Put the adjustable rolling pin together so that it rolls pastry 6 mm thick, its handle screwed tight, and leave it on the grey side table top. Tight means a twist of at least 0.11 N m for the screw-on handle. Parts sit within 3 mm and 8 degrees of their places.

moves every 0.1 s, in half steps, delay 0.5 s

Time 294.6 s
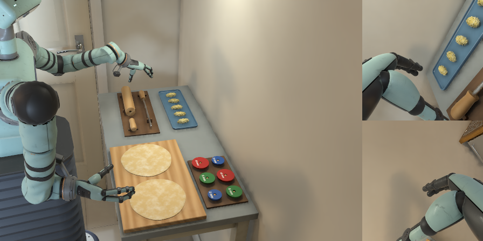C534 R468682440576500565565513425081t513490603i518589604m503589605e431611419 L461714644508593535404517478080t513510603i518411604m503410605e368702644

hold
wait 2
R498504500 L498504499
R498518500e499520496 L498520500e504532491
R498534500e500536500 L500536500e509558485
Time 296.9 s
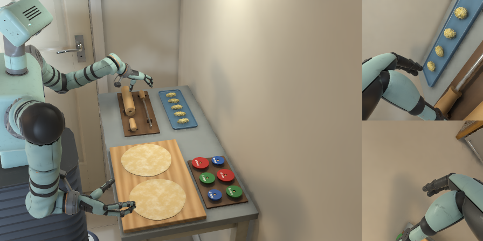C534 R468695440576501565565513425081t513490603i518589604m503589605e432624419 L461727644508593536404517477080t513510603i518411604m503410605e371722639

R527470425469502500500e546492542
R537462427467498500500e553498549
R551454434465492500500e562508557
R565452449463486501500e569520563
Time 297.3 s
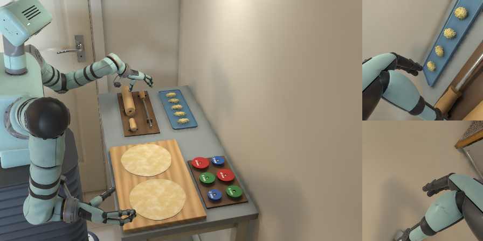C534 R470694430577508563563505422081t513490603i518589604m503589605e435622422 L461727644508593536404517477080t513510603i518411604m503410605e371722639

R581458469466480502500e577538567
R596468495468472504500e581556570
R609490522473462509500e580576571
R616524551481454513500e576600572
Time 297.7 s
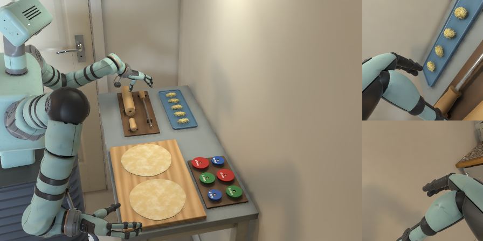C534 R477689414577523560563488423081t513490603i518589604m503590605e445620432 L461727644508593536404517477080t513510603i518411604m503410605e371722639

R614562579488450519500e567624570 Le500502500
R608598601492446525500e554644567
R600612611488444526500e536658561
R603574606472444513500e515642552
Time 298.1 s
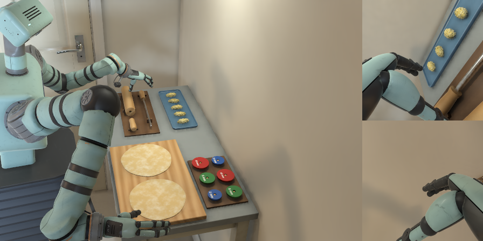C534 R494681407566541563575471441081t513490603i518589604m503590605e461628446 L461727644508593536404517477080t513510603i518411604m503410605e371722639

R605502598457446492500e503594536
R598448597451450479500e498546525
R585432609452454475500e500520523
R569442621458456473500e501512522
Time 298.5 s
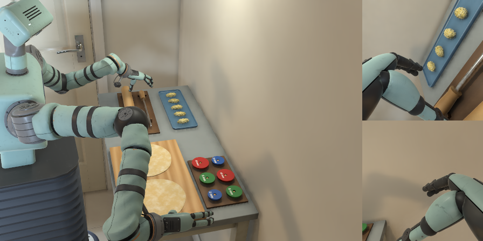C534 R518694423530556577595479478081t513490603i518589604m503590605e475653460 L461727644508593536404517477080t513510603i518411604m503410605e371723639

R554460625465456476500e500514516
R539478616470460481500e500514508
R526488603477466483500e499514504
R514498589484468484500e498512500
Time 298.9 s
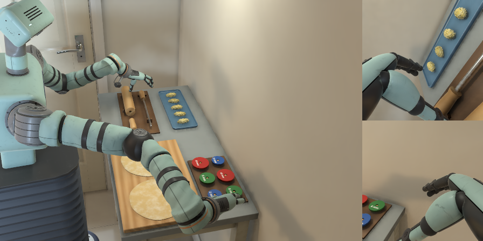C534 R540699444500578563595481524081t513490603i518589604m503590605e477674467 L461727644508593536404517477080t513510603i518411604m503410605e371723639

R504508583486470487500e497514497
R495522580488472493500e497516495
R488536575491472498500e495514497
R483548566494476501500e497516497
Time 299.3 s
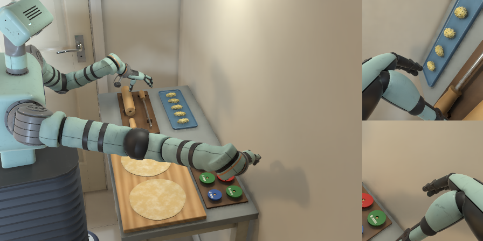C534 R552691469496593537578479559081t513490603i518589604m503590605e477676471 L461727644508593536404517477080t513510603i518411604m503410605e371723639

R479556557495478505500e495514497
R475560548494480508500e498512499
R472560538494484510500e498514499
R472558530497488511500e498512499
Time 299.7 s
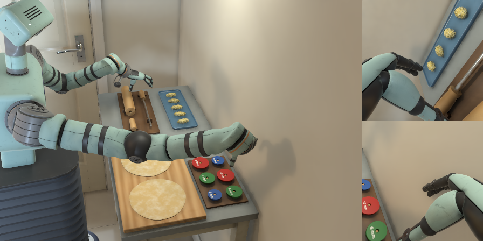C534 R554694487497597524561483578081t513490603i518589604m503590605e476679471 L461727644508593536404517477080t513510603i518411604m503410605e371723639

R472554521499490511500e498510499
R475548516498494509500e500508500
R478544510496496509500e499506502
R479536505498496507500e500504502
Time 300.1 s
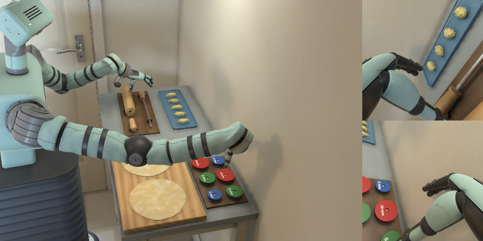C534 R550707500489598517547490588081t513490603i518589604m503590605e476682470 L461727644508593536404517477080t513510603i518411604m503410605e371723639

R483526504500496506500e499502502
R488516503499498504500e501498504
R492508500e501500504
R494500500
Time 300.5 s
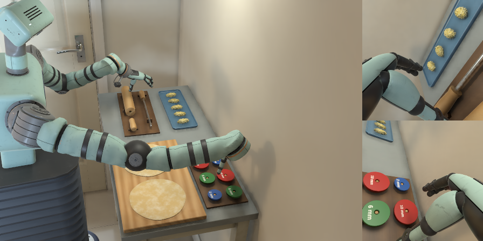C534 R545720505480597513541496591081t513490603i518589604m503590605e475686470 L461727644508593536404517477080t513510603i518411604m503410605e371723639

hold
hold
hold
hold
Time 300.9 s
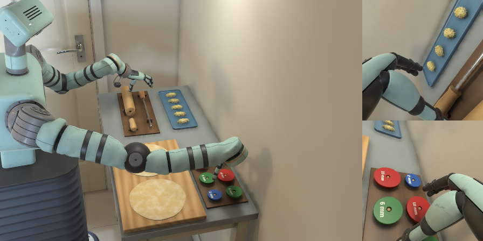C534 R542727506475596511539500592081t513490603i518589604m503590605e474687469 L461727644508593536404517477080t513510603i518411604m503410605e371723639

hold
R494494500
R491492498
hold
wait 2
